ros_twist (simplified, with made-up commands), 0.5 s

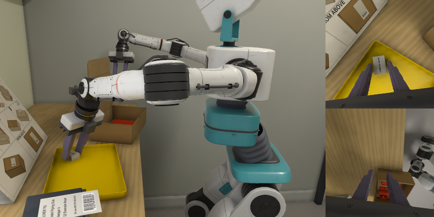R 578 -278 968, 0 37 -93, -100 0 1, 38. L 572 255 825, 40 -19 -90, -43 -90 0, 42. Base. Camera 181 967 1201, 12 -96 -27, -99 -14 3

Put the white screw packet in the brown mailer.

right_twist: {linear: {x: 0.000, y: 0.000, z: 0.000}, angular: {x: 0.00, y: 0.00, z: 0.00}}
right_gripper: {position: 0.038}
left_twist: {linear: {x: 0.000, y: -0.001, z: -0.001}, angular: {x: 0.00, y: 0.00, z: 0.00}}
left_gripper: {position: 0.036}
cmd_vel: {linear: {x: 0.000, y: 0.000}, angular: {z: 0.000}}
